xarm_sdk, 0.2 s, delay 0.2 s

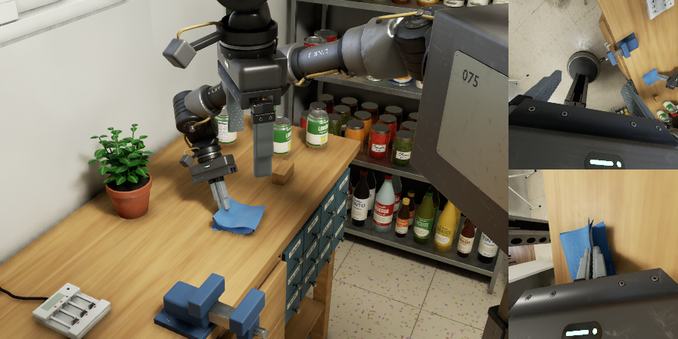R 371 -591 918, -12 56 -82, 77 -47 -44, 3. L 454 -56 1392, 0 0 -100, 0 -100 0, 110. Camera 619 530 1723, -24 -82 -52, -96 29 -1
right.set_servo_cartesian([371.5, -591.2, 918.4, -152.0, -22.0, 47.1])
right.set_gripper_position(21)
left.set_servo_cartesian([454.5, -55.8, 1391.7, -180.0, 0.0, 0.0])
left.set_gripper_position(850)

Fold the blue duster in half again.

right.set_servo_cartesian([373.8, -594.5, 911.0, -151.2, -21.4, 47.3])
right.set_gripper_position(0)
left.set_servo_cartesian([453.8, -56.2, 1391.9, -180.0, 0.0, 0.0])
